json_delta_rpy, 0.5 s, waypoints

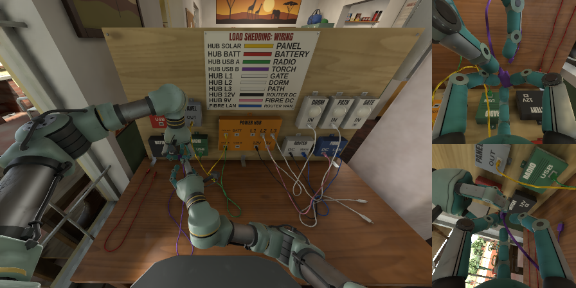R 502 126 225, 91 41 2, -5 17 -98, 24, tips 0 -20 147, 17 10 147, -17 10 146. L 550 142 222, 1 3 -100, -52 86 2, 17, tips 0 19 132, 14 -8 132, -12 -7 131. Base. Head 0 36. Camera 114 1 608, 81 0 -59, 0 -100 0

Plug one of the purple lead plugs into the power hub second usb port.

{"right": {"position": {"x": 7.6, "y": 8.7, "z": 1.4}, "rotation": {"roll": -0.1, "pitch": 0.1, "yaw": 0.5}, "grip": 0.11, "thumb": {"thumb_x": 0.0, "thumb_y": 4.5, "thumb_z": -2.0}, "index": {"index_x": -6.2, "index_y": -3.9, "index_z": -3.1}, "middle": {"middle_x": 4.5, "middle_y": -2.0, "middle_z": -2.0}}, "left": {"position": {"x": -0.1, "y": -0.1, "z": -0.2}, "grip": 0.01, "thumb": {"thumb_x": 0.0, "thumb_y": -8.6, "thumb_z": -5.3}, "index": {"index_x": -0.6, "index_y": 6.8, "index_z": -2.4}, "middle": {"middle_x": 1.4, "middle_y": 5.3, "middle_z": -2.3}}}
